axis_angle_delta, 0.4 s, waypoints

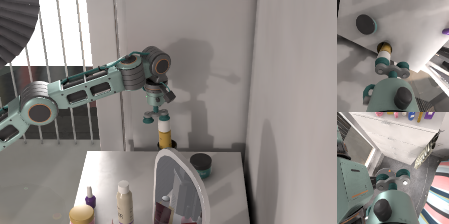R 376 -77 239, 9 56 -82, 99 -17 -1, 40. L 382 776 172, 1 -2 -100, -51 -86 1, 0. Camera 1395 -118 1091, -61 57 -55, 69 73 -1

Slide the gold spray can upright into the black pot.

right position: 0.0 -0.1 0.0
left position: 0.1 0.0 -1.0; rotation: -0.84 0.50 -0.19 2.3
